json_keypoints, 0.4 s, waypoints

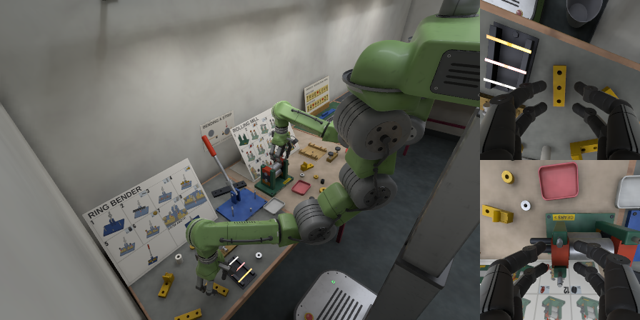R 533 -115 139, 0 -1 -100, -2 100 -1, 39, tips 18 -27 146, 18 27 146, -18 28 147, -18 -27 146. L 337 498 50, 0 0 -100, -31 95 0, 39, tips 18 27 146, 18 -27 146, -18 -27 146, -18 27 146. Base. Camera -61 698 841, 61 -55 -58, -71 -71 -7
{"right": {"points": [533.1, -113.5, 258.5, 533.2, -144.1, 138.9, 532.0, -85.5, 138.2], "thumb": [18.3, -27.3, 146.5], "index": [18.4, 27.3, 146.3], "middle": [-18.4, 28.3, 146.7], "ring": [-18.4, -27.4, 146.3]}, "left": {"points": [337.2, 497.5, 169.9, 328.2, 525.4, 49.9, 346.6, 469.7, 49.9], "thumb": [18.4, 27.5, 145.9], "index": [18.4, -27.2, 146.3], "middle": [-18.4, -27.3, 146.4], "ring": [-18.4, 27.5, 146.3]}, "base": [0.0, 0.0, 0.000]}

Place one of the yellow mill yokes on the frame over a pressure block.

{"right": {"points": [521.1, -131.7, 311.2, 524.7, -162.0, 191.5, 516.3, -104.2, 190.9], "thumb": [18.2, -27.6, 146.4], "index": [18.4, 27.5, 146.3], "middle": [-18.4, 27.4, 146.8], "ring": [-18.4, -27.8, 146.2]}, "left": {"points": [338.2, 495.7, 139.1, 328.7, 523.5, 19.1, 347.4, 467.8, 19.1], "index": [18.4, -27.8, 146.3], "middle": [-18.4, -27.4, 146.4], "ring": [-18.4, 26.9, 146.2]}, "base": [0.1, 0.0, 0.000]}
